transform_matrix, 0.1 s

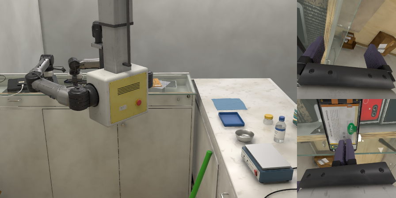R 575 -84 34, 7 -5 -100, -60 -80 0, 3. L 654 67 69, 0 0 -100, -83 56 0, 94. Base. Camera -1476 1177 866, 67 -64 -36, -69 -72 -1
right matrix: 0.799 -0.597 0.069 0.575 -0.595 -0.802 -0.050 -0.084 0.085 -0.001 -0.996 0.034; gripper: 0.003
left matrix: -0.558 -0.830 -0.001 0.654 -0.830 0.558 -0.002 0.067 0.002 0.000 -1.000 0.069; gripper: 0.094
base: 0.000 0.000 0.000

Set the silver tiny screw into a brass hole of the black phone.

right matrix: 0.938 -0.336 0.080 0.579 -0.335 -0.942 -0.027 -0.097 0.085 -0.001 -0.996 0.032; gripper: 0.006
left matrix: -0.558 -0.830 -0.002 0.654 -0.830 0.558 -0.001 0.067 0.002 0.001 -1.000 0.069
